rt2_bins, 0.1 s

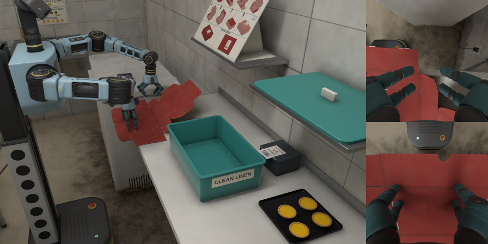R 403 -33 864, 0 0 -100, 0 100 0, 102, tips 19 -59 131, 19 59 131, -19 59 131, -19 -59 131. L 565 188 887, -8 -1 -100, 100 1 -8, 41, tips 19 29 113, 19 -29 113, -19 -29 113, -19 29 113. Base. Camera 209 -1389 1602, 29 83 -48, 94 -34 -1

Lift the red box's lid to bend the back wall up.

0 128 128 128 128 128 128 28 128 128 128 128 128 128 128 128 128 128 128 128 128 128 128 128 128 128 162 128 128 128 128 128 128 128 128 128 128 128 128 128 128 128
